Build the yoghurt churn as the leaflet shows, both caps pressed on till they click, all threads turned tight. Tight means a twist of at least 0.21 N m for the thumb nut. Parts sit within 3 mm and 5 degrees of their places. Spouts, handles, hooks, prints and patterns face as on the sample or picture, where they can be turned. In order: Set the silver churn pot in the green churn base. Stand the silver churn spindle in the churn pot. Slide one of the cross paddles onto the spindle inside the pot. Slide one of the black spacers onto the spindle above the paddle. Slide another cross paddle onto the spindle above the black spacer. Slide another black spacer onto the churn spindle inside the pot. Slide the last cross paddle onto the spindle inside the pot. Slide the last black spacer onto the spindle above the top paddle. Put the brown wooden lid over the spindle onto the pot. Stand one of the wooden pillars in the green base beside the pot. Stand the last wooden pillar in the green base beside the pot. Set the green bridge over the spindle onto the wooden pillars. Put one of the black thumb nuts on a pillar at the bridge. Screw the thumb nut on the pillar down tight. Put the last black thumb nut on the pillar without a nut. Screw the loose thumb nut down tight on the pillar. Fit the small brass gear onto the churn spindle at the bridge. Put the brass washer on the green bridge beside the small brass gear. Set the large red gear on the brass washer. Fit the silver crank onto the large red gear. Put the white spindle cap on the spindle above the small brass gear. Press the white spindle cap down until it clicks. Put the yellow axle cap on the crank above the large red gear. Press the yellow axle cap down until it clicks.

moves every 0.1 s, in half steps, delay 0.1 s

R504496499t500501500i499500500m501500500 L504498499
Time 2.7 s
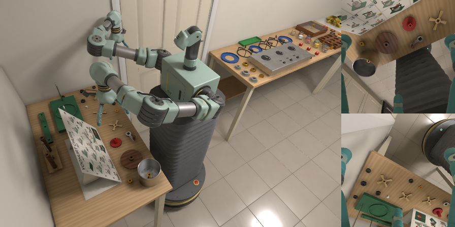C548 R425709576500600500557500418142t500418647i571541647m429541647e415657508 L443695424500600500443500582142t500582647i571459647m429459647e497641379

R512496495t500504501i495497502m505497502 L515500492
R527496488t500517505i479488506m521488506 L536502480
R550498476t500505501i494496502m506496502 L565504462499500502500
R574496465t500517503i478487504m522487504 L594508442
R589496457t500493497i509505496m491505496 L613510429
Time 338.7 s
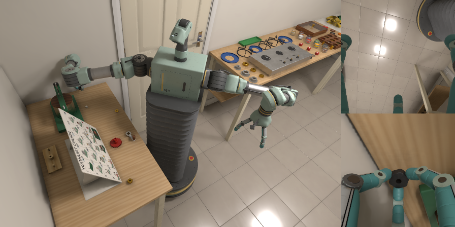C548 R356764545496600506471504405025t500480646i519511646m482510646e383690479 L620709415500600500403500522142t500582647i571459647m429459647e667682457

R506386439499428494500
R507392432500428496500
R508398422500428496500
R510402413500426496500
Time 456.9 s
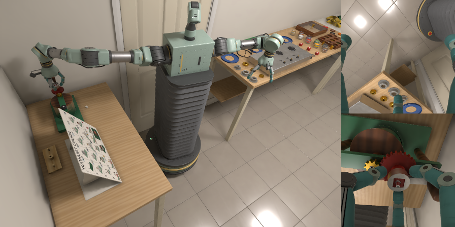C548 R341727501500600500486500599041t500472646i525514646m475514646e410662488 L662709537500600500407500464142t500582647i571459647m429459647e678682598

R500446502
R500422502e504484504
R502416502
R502424504
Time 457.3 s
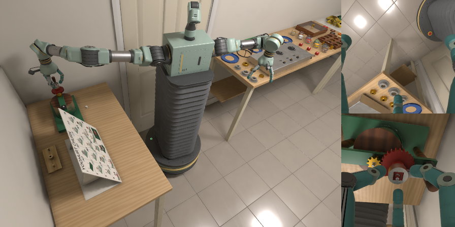C548 R341721501500600500486500599043t500470647i526514647m474515647e410660488 L662709537500600500407500464142t500582647i571459647m429459647e678682598

R502450502
R502472502
hold
hold
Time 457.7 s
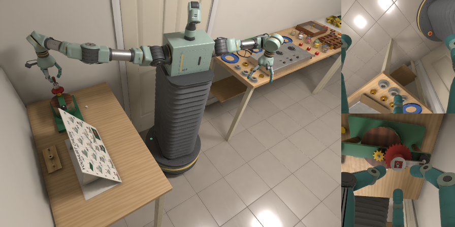C548 R341711502500600500486500599043t500470647i526514647m474515647e410658490 L662709537500600500407500464142t500582647i571459647m429459647e678682598

hold
hold
Rt500497501i503502501m497502501
Rt500483504i515509504m485509504
Rt500466504i531518503m469518503
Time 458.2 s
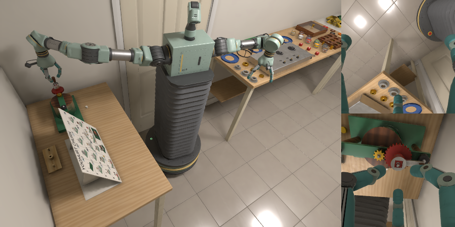C548 R341711501500600500486500599046t500469647i527515647m473515647e410657489 L662709537500600500407500464142t500582647i571459647m429459647e678682598

Rt500457500i539523499m461523499
Rt500462496i533519496m467519496
Rt500478495
Rt500490497
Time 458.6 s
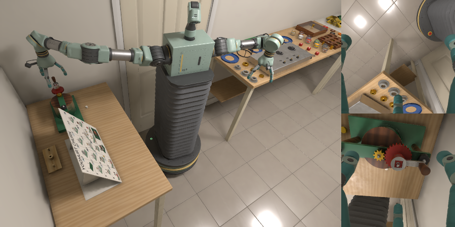C548 R341711501500600500486500599137t500423648i566538649m434538648e410657489 L662709537500600500407500464142t500582647i571459647m429459647e678682598

R500496504
Rt500499500
R506496504500504500500t500510501i495497500m505497500
R522496508498516500500t500514500i490494500m510494500
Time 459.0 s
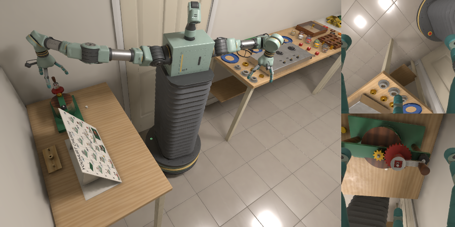C548 R341711502500600500486500599142t500418647i571541647m429541647e410657490 L662709537500600500407500464142t500582647i571459647m429459647e678682598

R543494511500534500500
R569492517500556500500t500508499i491495499m509495499
R589496520500570500500t500505499i491495499m509495499
R597502521500578500500t500504500i491495500m509495500
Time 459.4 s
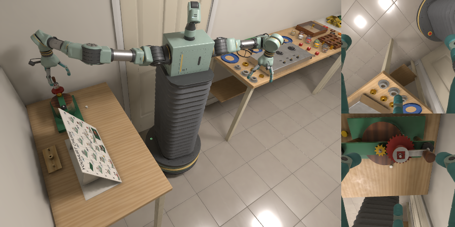C548 R348710503500600500506500600119t500433647i559534647m441534647e414655484 L662709537500600500407500464142t500582647i571459647m429459647e678682598

R593512522500578500500t500505500i490494500m510494500
R585524522500576498500t500506500i489494500m511494500
R575540521500574498500t500508500i490494500m510494500
R563554516500572498500t500508500i490494500m510494500
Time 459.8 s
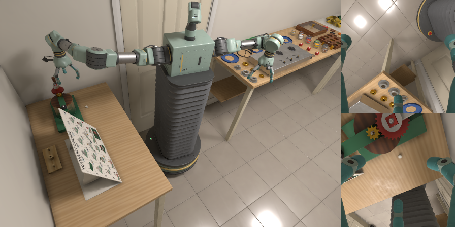C548 R363712506499600500548501588097t500439647i547527647m453527647e422652472 L663709537500600500407500464142t500582647i571459647m429459647e678682598

R551566514500574498500t500508500i490494496m510494496e519548461
R539580511500576498500t500508500i490494492m510494492e510560469
R531588510500578500500t500508500i490494489m510494489
R524594508500580500500t500510498i489494489m511494489
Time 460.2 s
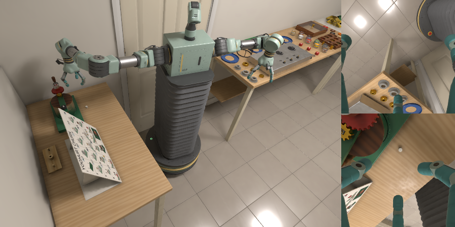C548 R371724508500600500580500560071t500449647i534520642m466520642e426659465 L662709537500600500407500464142t500582647i571459647m429459647e678682598

R518596507500580500500t500512493i490494493m510494493
R512598505500582500500t500512490i490495496m510494496
R508600505500582500500t500513488i494497499
R504602502500584500500t500511492i496498500
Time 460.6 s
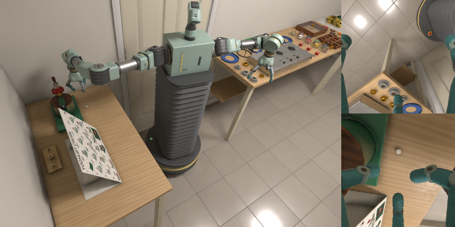C548 R374740509500600500598500519044t500463639i523513633m477513633e426669463 L662709537500600500407500464142t500582647i571459647m429459647e678682598

R502600502500582500500t500509496i498499500
R500596502500580500500t500506499
R500586502500570500500t500505500
R500572502500552500500t500495502i497498498m503499499
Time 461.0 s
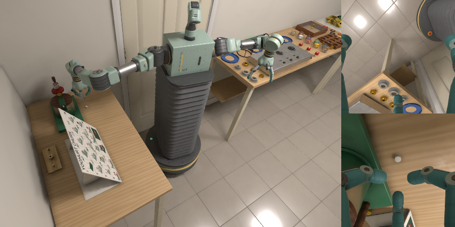C548 R375756509500600500596500473032t500474633i520512633m480511632e425679463 L662709537500600500407500464142t500582647i571459647m429459647e678682598

R500554502500532502500t500502500i500500499m500500501
R500532502i501500500
Ri501501501m499501501
hold
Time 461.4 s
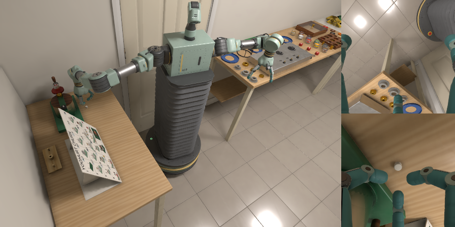C548 R374766509500600500590500456030t500475633i520511632m481511633e424683464 L662709537500600500407500464142t500582647i571459647m429459647e678682598

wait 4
R500498500
hold
hold
hold
R500514502
R500530504498500498500
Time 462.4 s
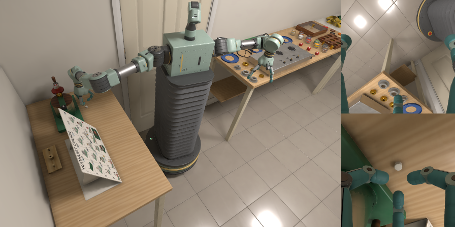C548 R374766508499600501590501456030t500476633i520512633m480512633e424683464 L662709537500600500407500464142t500582647i571459647m429459647e678682598

R500550504
R500558504
R500556502
R500546502
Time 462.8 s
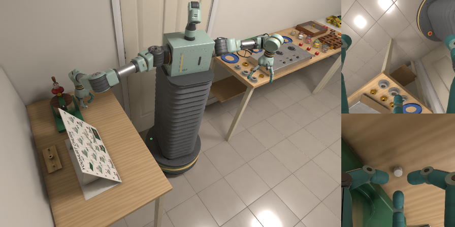C548 R374772509501600500590499456030t500476633i520512633m480512633e422685467 L662709537500600500407500465142t500582647i571459647m429459647e678682598

R500532502
R500520500
R500510502
hold
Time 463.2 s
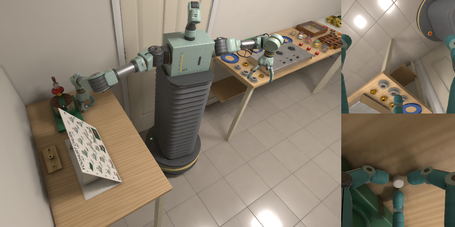C548 R374779509500600500590499456030t500476633i520512633m480512633e420687468 L662709537500600500407500464142t500582647i571459647m429459647e678682598

hold
hold
Rt500504500i496498500m504497500
Rt500505500i496497500m505497500
Ri496497500
